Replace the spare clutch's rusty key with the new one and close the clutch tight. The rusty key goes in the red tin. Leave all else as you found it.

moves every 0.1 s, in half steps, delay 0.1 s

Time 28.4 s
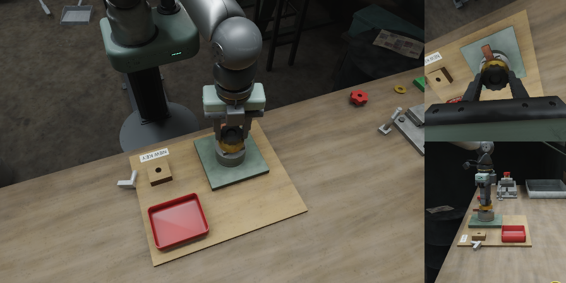C554 R509631347500600500599500516047e459547418

R500498500500396500500e473504483
R500498500500394500500
R500498500502394499500
R500496500502394499500
R500496500500396500500
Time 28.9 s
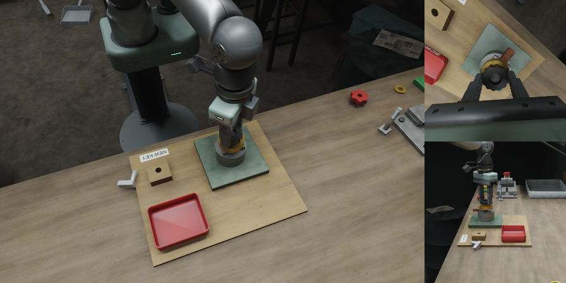C554 R509631347500600500539500592047e453548414

R500496500500396500500
R500496500502396499500
R500496500502394499500
R500496500500394500500
R500496500500394500500
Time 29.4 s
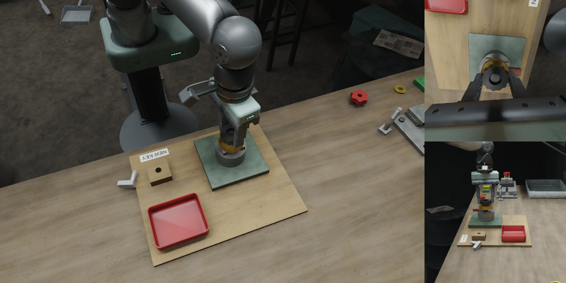C554 R509631347500600500442500581047e448550410

R500496500500396500500
R500496500500396500500
R500496500500394500500e479520481
R500496500500394500500
R500496500500396500500
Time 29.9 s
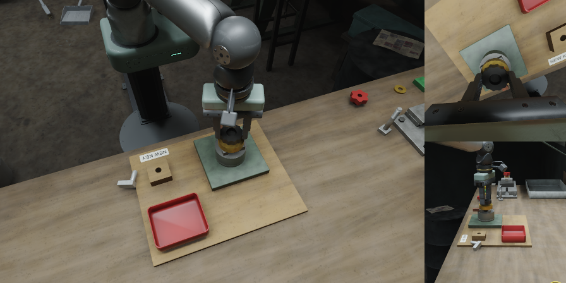C554 R509631347500600500400500493047e442554406

R500496500500412500500
R500494500500436500500
R500494500500452500500
R500496500500456500500
R501504502501458502500e477534473
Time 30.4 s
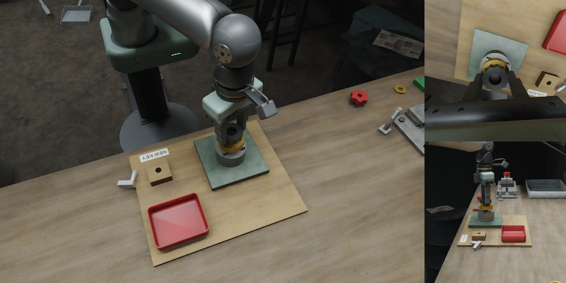C554 R509630347500600500427500431047e438558402

R501502502501474502500e473540468
R499500498
R500498500499498498500
hold
hold
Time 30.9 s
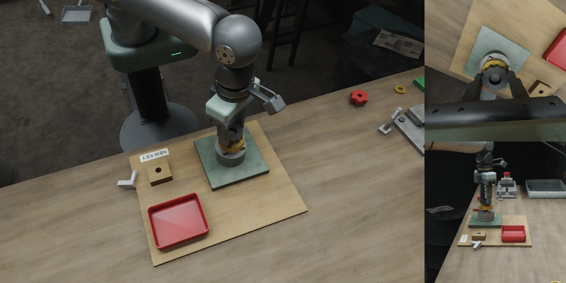C554 R509630347500600500440500420047e434563398

R505484502500504500500
R514472503500512500500
R545482509500536500500
R575500513501560502500
R586514517501564502500
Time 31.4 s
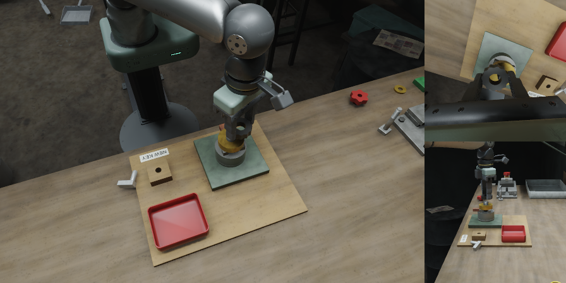C554 R516627348500600500425500434047e439562399

R576524515500560500500
R571532513499558498500e561528500
R574540514499556498500e563534499
R575556513500558500500e569540503
R572572514500556500500e566546502
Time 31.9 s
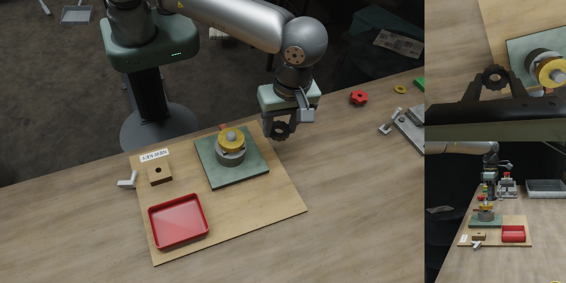C554 R538636352500600500401500486047e459569400

R550578511498540501500
R527574506498522501500
R512554501
R502536499499502498500
R498516501
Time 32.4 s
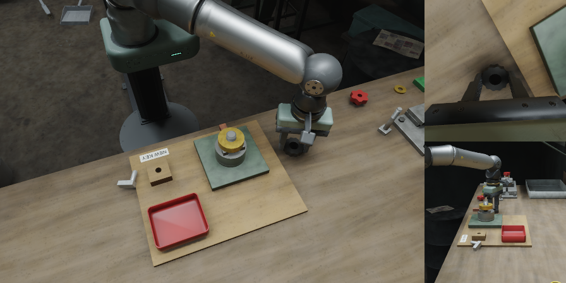C554 R548655354500600500401500512047e471580399

hold
R500500500
hold
R500502500500500500516
hold
hold
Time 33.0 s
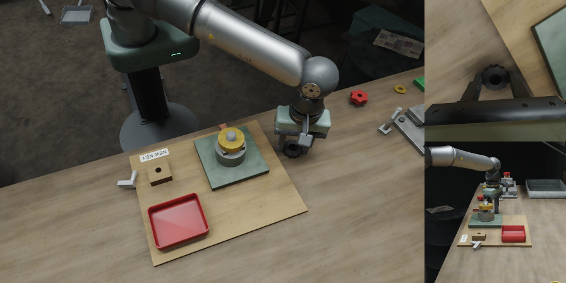C554 R547656354500600499401500513062e470580399

hold
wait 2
R499480498
R495460498500504500500
R472442497500518500500
R448432492502534499503
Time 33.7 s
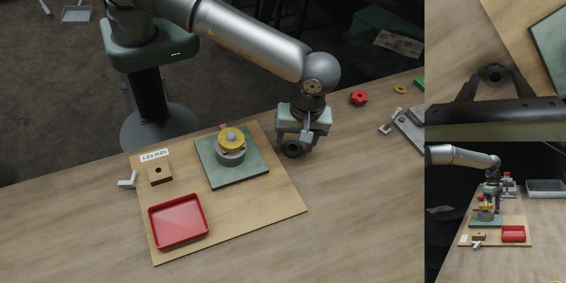C554 R547652354500600499401500514063e470578399

R428428486502546499500
R419436485501552502503
R425446487501550502500
R433456488500546500503e450462511
R424458485500552500500
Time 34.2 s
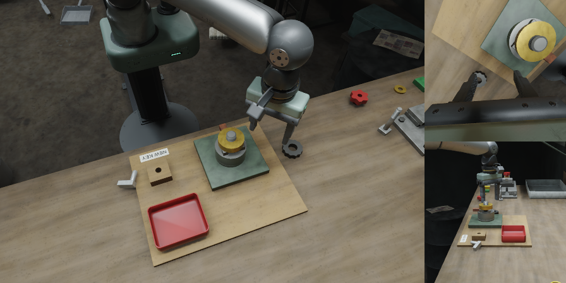C554 R528634351500600500416500554067e455562403

R412458484500556500500
R430478489500546500500
R456506493503530501500
R478512494503514501500
hold
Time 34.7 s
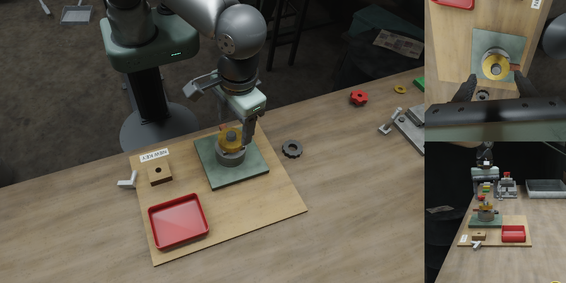C554 R510627347500600500446500584070e443553407

hold
hold
R500516500
R500532500
R500538500
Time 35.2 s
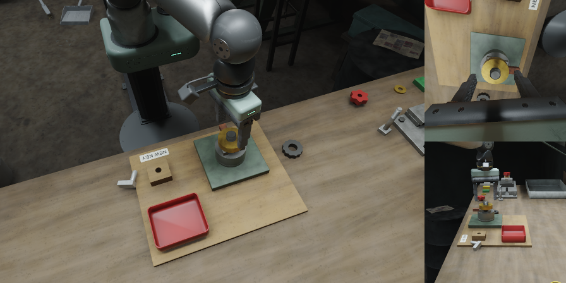C554 R509629347500600500447500585070e443554407

R501534502
R500522500
R500508500
hold
R502498499500500500460
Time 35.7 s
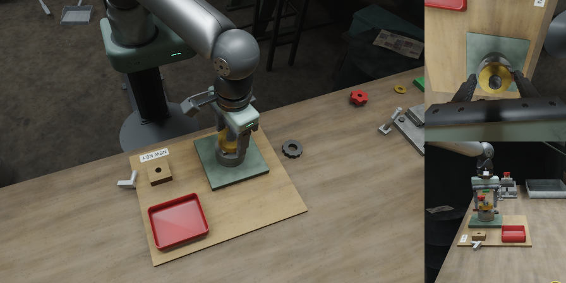C554 R509636347500600500447500585070e443555405

R500500500500500500460
R500500500500500500460
R500500500500500500490
R500500500500500500490
R500500500500500500490
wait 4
R500476500
R500452500
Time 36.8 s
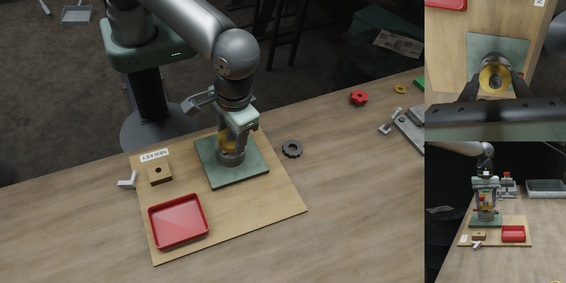C554 R509636347500600500447500585056e443555405

R501438502
R505440502
R523468514500504500500
R547502528500508500500
R571532539500512500500
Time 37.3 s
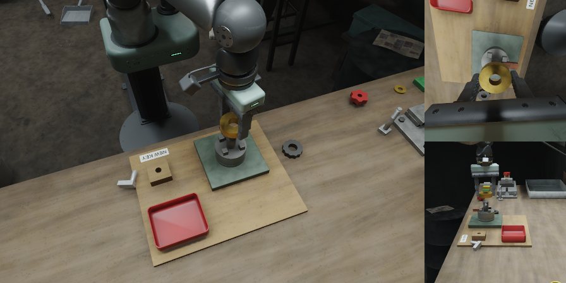C554 R511624348500600500448500586056e444552408

R587548549500516500500e550520495
R593558553500516500500e557526495
R590560552500516500500e563528499
R590560550500516500500e565534500
R587560549500514500500
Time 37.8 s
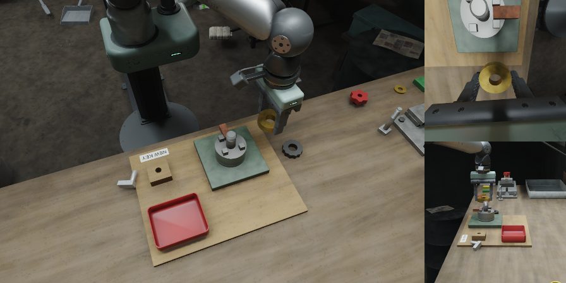C554 R534637361500600500461499592056e459558408

R576560545500512500500
R564556536499510498500
R537544519499506498500
R511532506
R498516501
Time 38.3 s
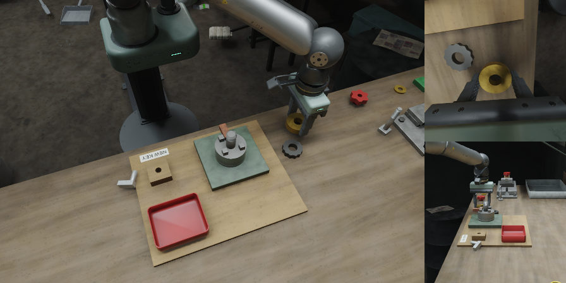C554 R553653372500600500471500596056e474568408

hold
R500498500
hold
R500500500500500500514
hold
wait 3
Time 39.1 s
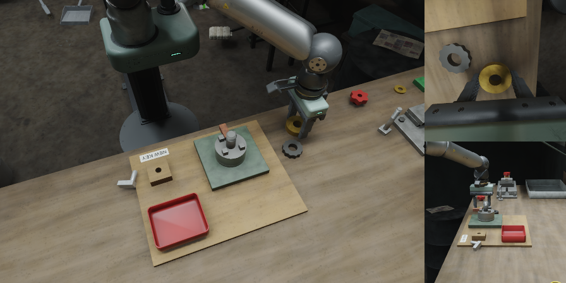C554 R553656372500600500471500596069e475568408

hold
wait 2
R497482499500504500500
R488462497500512500491
R455448487500540500500
R422448477500570500487
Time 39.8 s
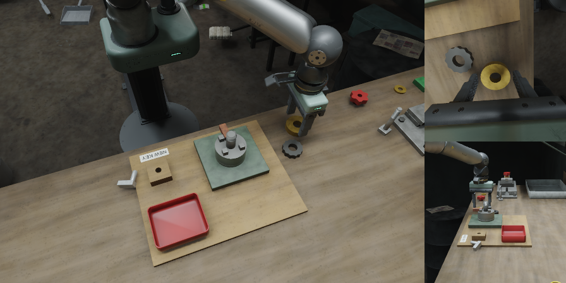C554 R551650371500600500479500598061e473566409

R405448472500584500500
R405454472501586502493
R412462473501580502500e451454522
R417466475500576500489e454462520
R410468474500582500500
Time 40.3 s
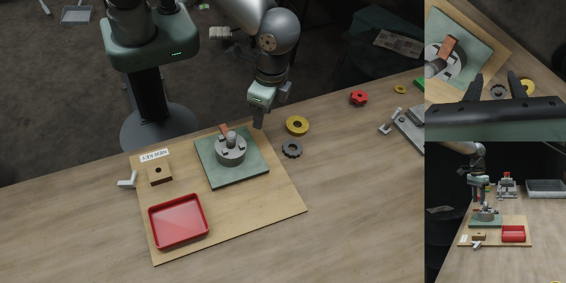C554 R525637364500600500554500584034e459550415

R403470473500588500496
R420490476502572499500
R447510484503550501500
R474512492501524502500
R493504499498506501500
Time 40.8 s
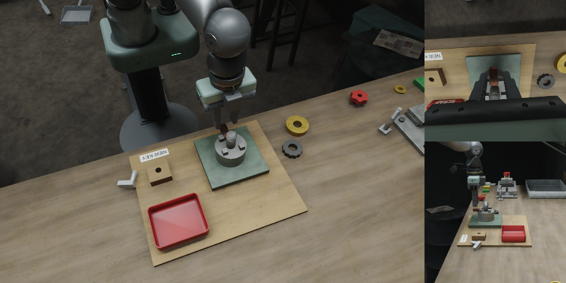C554 R505634358500600501594500535030e449542421

hold
hold
hold
R500510500
R500520500
R499526498
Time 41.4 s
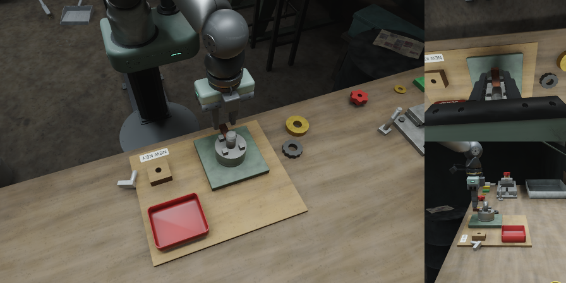C554 R505635358500600500594500534030e449542421

R500522500
R500514500
hold
hold
R501500502500500500470
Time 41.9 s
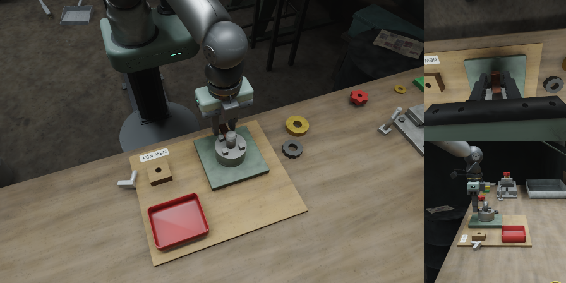C554 R505640358500600500594500534030e450543419

hold
hold
hold
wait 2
R500476500
R500452500
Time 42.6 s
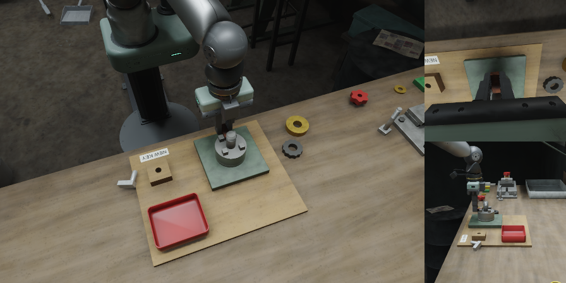C554 R505640358500600500594500534015e450543419

R500432500
R499426498
R498434495
R493452484495500498500
R477484453480500494500
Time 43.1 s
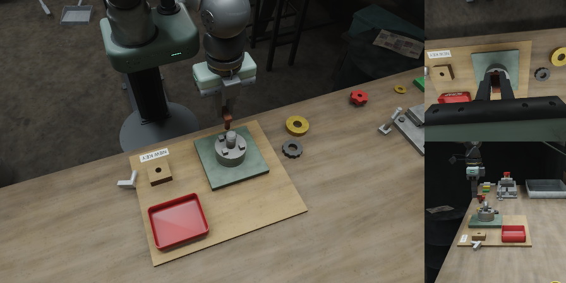C554 R505623357500600500594500534015e449539424

R461510421467500488500
R455530402458500483500
R451542397455500482500
R449546398456500484500
R451548397454500485500
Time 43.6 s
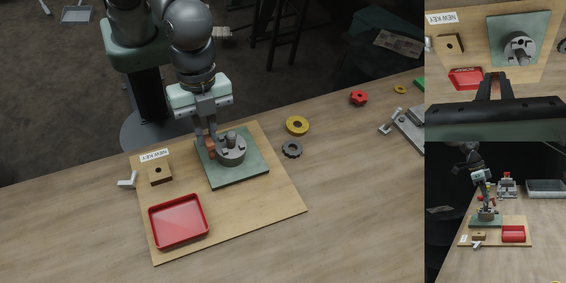C554 R495626336511595469594500534015e443538425

R452552399453500483500
R452552405458500483500
R464546428468500488500
R477536453477500493500
R488520477488500497500
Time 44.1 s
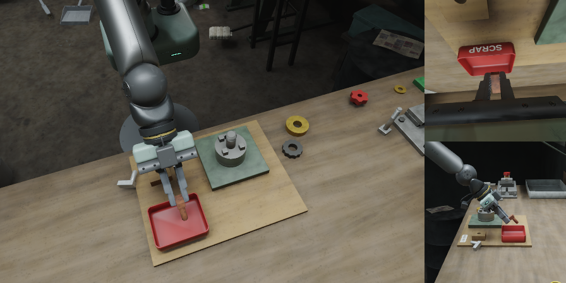C554 R482640311523574437594500534015e441544416

R497508493495500498500
hold
hold
R500516500
R501534502
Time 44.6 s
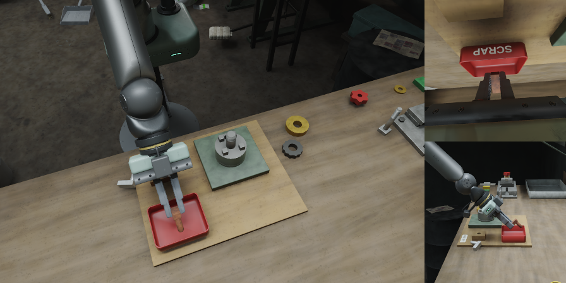C554 R481643307524570433594500534015e443546414

R501540502
R500532500
R502520499
R500506500
hold
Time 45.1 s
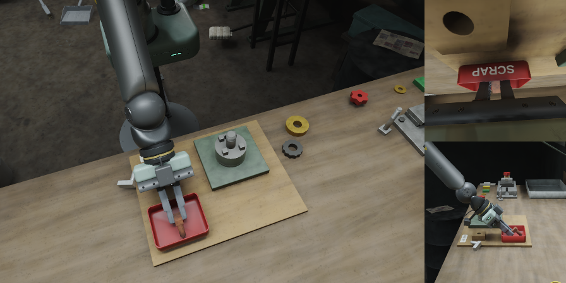C554 R481651308524570433594500534015e447549411

hold
R500500500500500500515
hold
hold
hold
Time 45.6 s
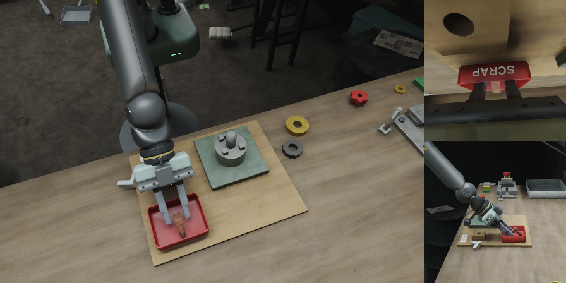C554 R481651308524570433594500534030e447549411

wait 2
R500478500
R498458501500498500500
R490458507500492500500
R483472512503482501500
R474484516503474501500
